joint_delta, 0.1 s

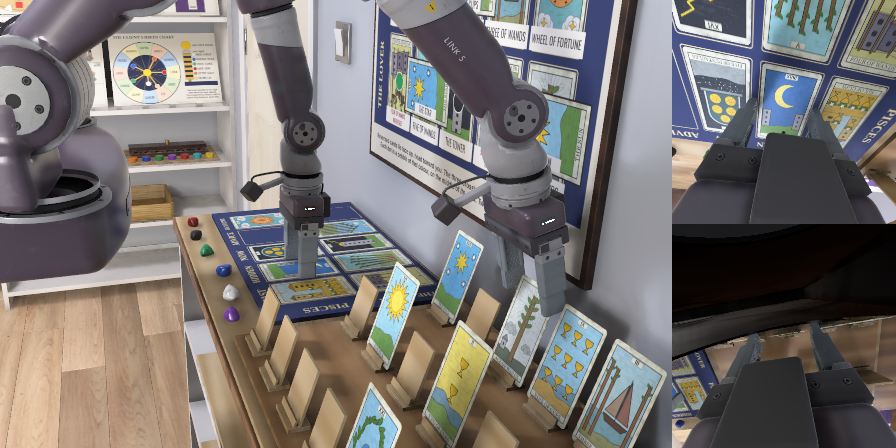R joints 11 42 24 70 5 29 -14, 589 -280 135, 25 -1 -97, -1 -100 0, 70. L joints -11 42 30 93 0 16 10, 424 120 31, -2 1 -100, -1 -100 0, 74. Torso joints 750. Base. Camera 109 -901 481, 33 88 -34, 94 -34 2

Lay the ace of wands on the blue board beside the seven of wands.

R501501496497503509497499 L500493500504497500502500 B500500500
